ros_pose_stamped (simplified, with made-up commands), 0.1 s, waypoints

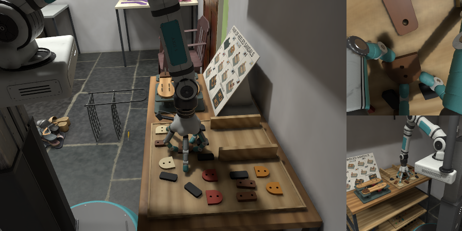R 486 -74 813, -1 0 -100, 100 3 -1, 53, tips 0 -36 136, 112 -36 130, 20 27 136, -20 28 136, -112 -36 130. Base. Camera 298 -762 1442, 17 81 -56, 97 -24 -4
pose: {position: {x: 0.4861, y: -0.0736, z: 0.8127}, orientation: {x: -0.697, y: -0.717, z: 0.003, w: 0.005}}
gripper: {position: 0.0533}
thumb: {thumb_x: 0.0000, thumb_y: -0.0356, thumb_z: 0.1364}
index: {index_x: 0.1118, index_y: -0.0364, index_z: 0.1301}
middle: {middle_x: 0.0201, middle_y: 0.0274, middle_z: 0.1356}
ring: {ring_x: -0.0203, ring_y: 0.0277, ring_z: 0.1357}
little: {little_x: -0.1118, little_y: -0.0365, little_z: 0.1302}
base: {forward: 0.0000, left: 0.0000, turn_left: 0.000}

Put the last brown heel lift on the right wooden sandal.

pose: {position: {x: 0.4872, y: -0.0733, z: 0.8139}, orientation: {x: -0.694, y: -0.720, z: 0.001, w: -0.002}}
gripper: {position: 0.0372}
thumb: {thumb_x: 0.0000, thumb_y: -0.0316, thumb_z: 0.1354}
index: {index_x: 0.1058, index_y: -0.0344, index_z: 0.1351}
middle: {middle_x: 0.0171, middle_y: 0.0234, middle_z: 0.1326}
ring: {ring_x: -0.0173, ring_y: 0.0237, ring_z: 0.1327}
little: {little_x: -0.1048, little_y: -0.0335, little_z: 0.1362}
base: {forward: -0.0001, left: 0.0001, turn_left: 0.000}
